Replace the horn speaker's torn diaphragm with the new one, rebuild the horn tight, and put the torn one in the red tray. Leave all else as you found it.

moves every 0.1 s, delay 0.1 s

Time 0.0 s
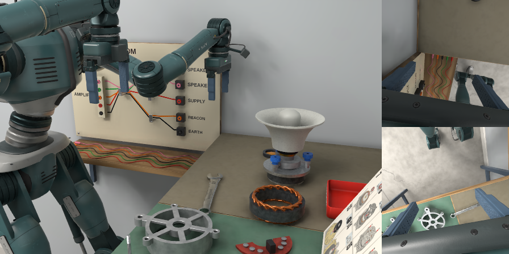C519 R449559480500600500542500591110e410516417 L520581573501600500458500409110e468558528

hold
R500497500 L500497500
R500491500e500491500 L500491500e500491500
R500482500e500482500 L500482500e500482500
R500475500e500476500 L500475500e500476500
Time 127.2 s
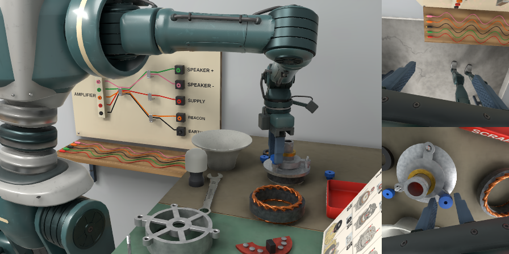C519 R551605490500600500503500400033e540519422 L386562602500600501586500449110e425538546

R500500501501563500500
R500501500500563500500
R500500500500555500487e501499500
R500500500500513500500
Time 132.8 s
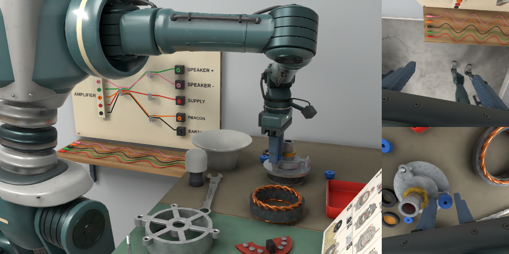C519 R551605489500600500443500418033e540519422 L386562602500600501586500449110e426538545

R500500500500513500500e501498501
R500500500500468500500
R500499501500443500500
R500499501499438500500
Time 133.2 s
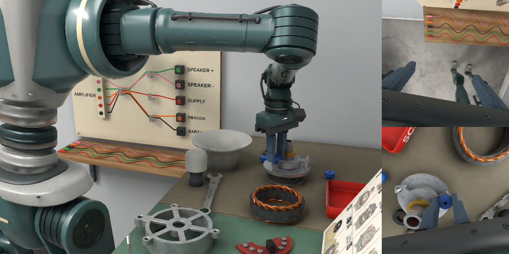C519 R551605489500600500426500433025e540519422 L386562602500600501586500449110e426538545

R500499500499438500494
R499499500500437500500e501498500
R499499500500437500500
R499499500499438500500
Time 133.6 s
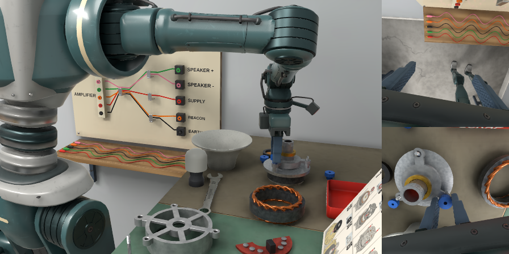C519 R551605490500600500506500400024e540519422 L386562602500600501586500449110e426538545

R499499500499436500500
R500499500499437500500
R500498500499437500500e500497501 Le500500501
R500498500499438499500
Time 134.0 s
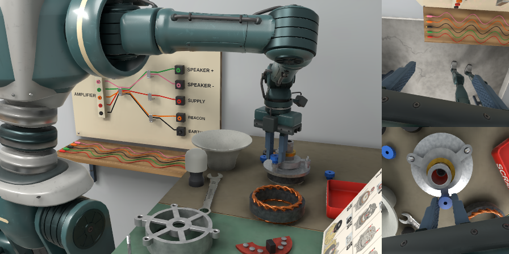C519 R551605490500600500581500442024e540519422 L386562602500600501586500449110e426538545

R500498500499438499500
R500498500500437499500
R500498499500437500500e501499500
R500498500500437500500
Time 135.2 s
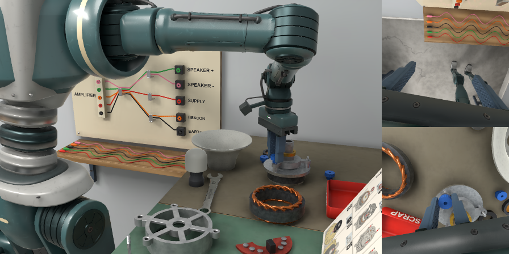C519 R551604489500600500454500589024e540519422 L386562602500600501586500449110e426538545

R500499501500462500500
R500500500500485500500
hold
hold
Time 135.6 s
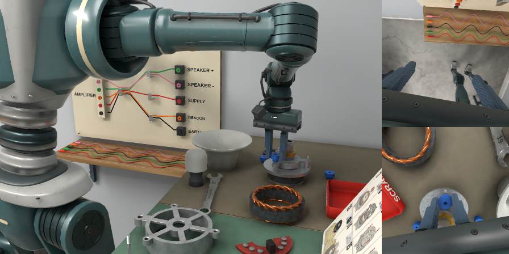C519 R551604489500600500413500550024e540518422 L386562602500600501586500449110e426538546

R499497501500515500500
R499492501501530500500
R498490501501543500500
R496490500500551500500
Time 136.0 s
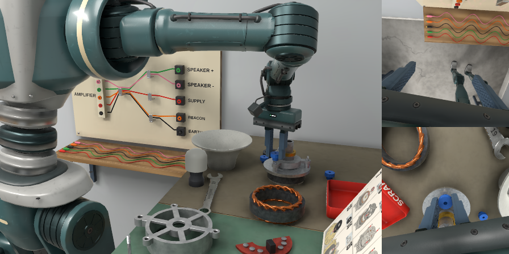C519 R551602490500600500425500566024e540518422 L386562602500600501586500449110e426538546

R493491501500554500500e499497499
R491490502500555500500e500495499 Le499502500
R488491503500556500500
R484493504501556500500
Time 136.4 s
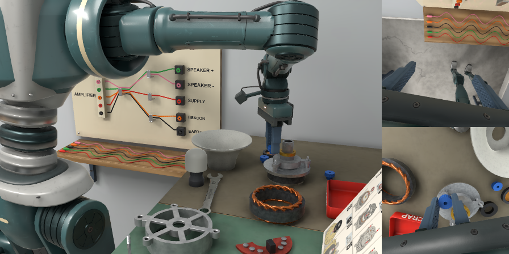C519 R548598490500600500490500599024e540517420 L386562602500600501586500449110e426538545

R482495505501556500500
R480498505500556500500
R479501506500556501500
R480503505501556500500e502498507 Le500501500
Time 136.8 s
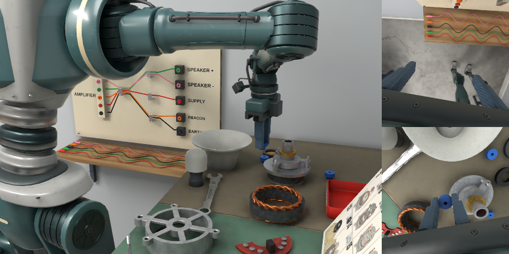C519 R541596492500600500565500576024e540517421 L385562602500600501586500449110e425538546

R482507505501557500500e502498508
R484511504501557500500e502500510
R487516503500556501500
R491518502500556500500
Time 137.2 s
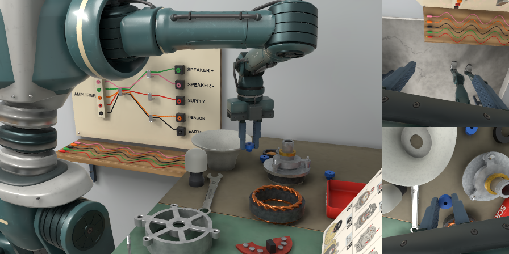C519 R533599494500600500600500508024e541517424 L385562602500600501586500449110e425539546

R495520502501556500500
R498521501501557500500
R500521500500556500500e502504508
R500520500500556500500
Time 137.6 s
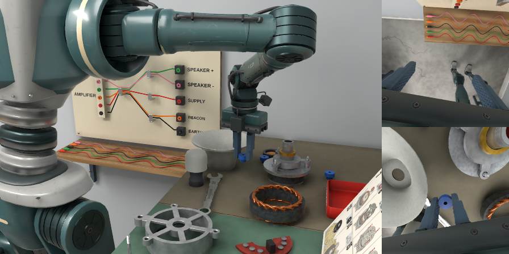C519 R531607495500600500575500434024e541520428 L385562602500600501586500449110e425539546

R500518500501556500500
R500517499501557500500
R500515500500556500500
R500513500500555500500e500505507
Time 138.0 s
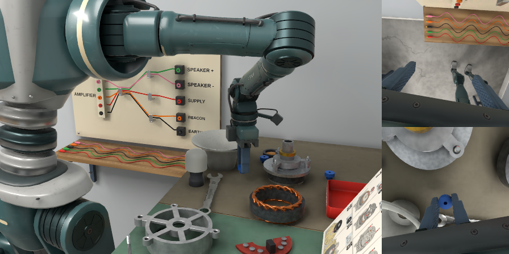C519 R531615495500600500504500400024e542522430 L386562602500600501586500449110e425539546

R500511500500552500500e500504505
R500509500501547500500e500504504
R500509500500530500500e500505503
R500507500e500503504
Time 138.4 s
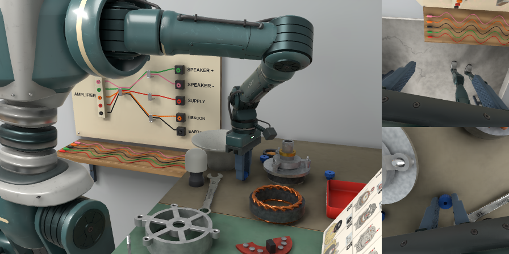C519 R531620495500600500436500423024e542524432 L385562602500600501586500449110e425538546

R500505500500502500500
hold
hold
R501501500
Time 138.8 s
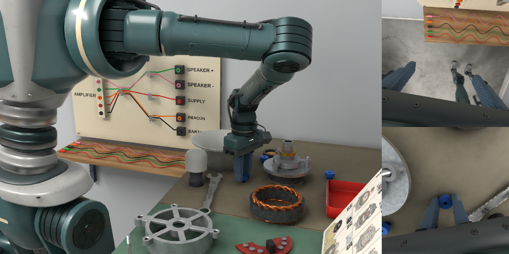C519 R531621495500600500428500430024e542525433 L385562602500600501586500449110e425538546

hold
hold
hold
R500500500
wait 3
R500500500500500500510
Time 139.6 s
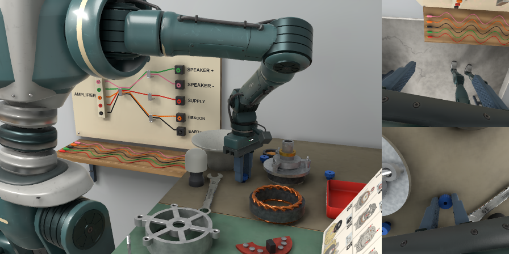C519 R531621495500600500428500430024e542525433 L386562602500600501586500449110e425538546

hold
hold
hold
hold
R500491500500503500500
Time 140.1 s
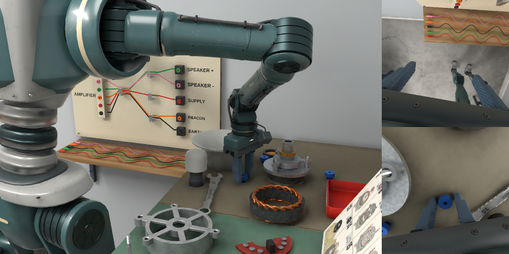C519 R531621495500600500428500430034e542525433 L386562602500600501586500449110e425538546

R500476500500506500510
R504461500500510500500
R511452501500512500500
R522451502500513500500
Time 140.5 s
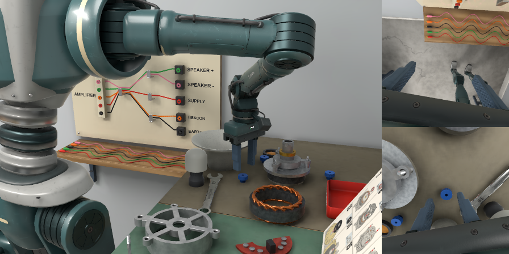C519 R532609495500600500421500438044e542522429 L385562602500600501586500449110e425538546

R532456504500513500500
R539460505500514500500
R542462505500514500500
R541471505500513500500
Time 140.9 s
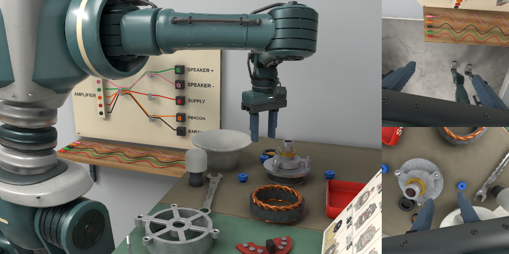C519 R546591496500600500411501454044e541518424 L386562602500600501586500449110e425538546

R542482506500513500500e502493512
R532503505499513500500
R516526502500513500500
R504531499500510500500
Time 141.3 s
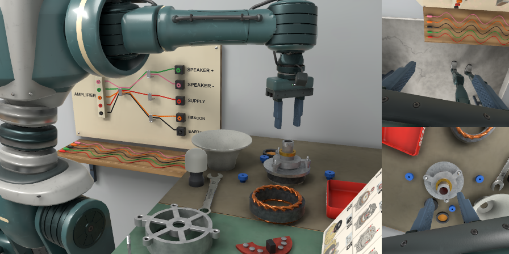C519 R560587499500600500404500472044e541516427 L386562602500600501586500449110e425538545

R501517499
hold
hold
R499501500e501506498
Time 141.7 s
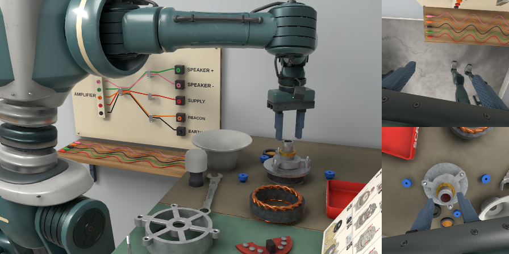C519 R561593498500600500402500478044e542518429 L386562602500600501586500449110e425538545

R500510500
R500519500
R500519501500499500500
R500515500
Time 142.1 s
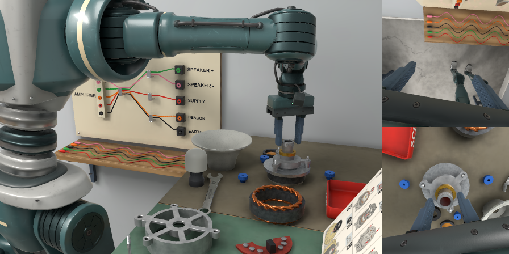C519 R561598498500600500402500478044e542520429 L386562602500600501586500449110e425539546

R500509500
R500505500
hold
hold
